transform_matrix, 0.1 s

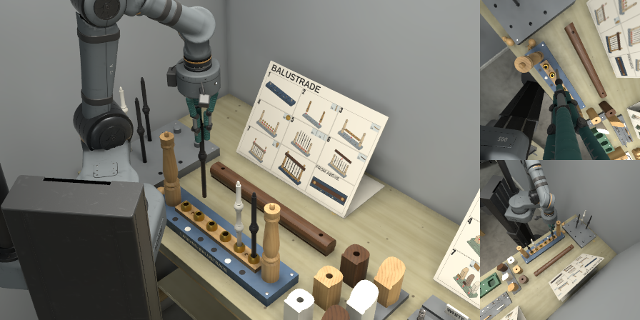R 362 -142 1150, 1 1 -100, 86 -51 1, 10. Base. Camera -885 -385 2083, 78 9 -63, 11 -99 -1
matrix: 0.506 0.862 0.014 0.362 0.862 -0.506 0.011 -0.142 0.016 0.006 -1.000 1.150; gripper: 0.010
base: 0.000 0.000 0.000

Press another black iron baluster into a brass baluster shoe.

matrix: 0.506 0.862 0.005 0.316 0.862 -0.506 0.010 -0.171 0.011 -0.001 -1.000 1.150; gripper: 0.000
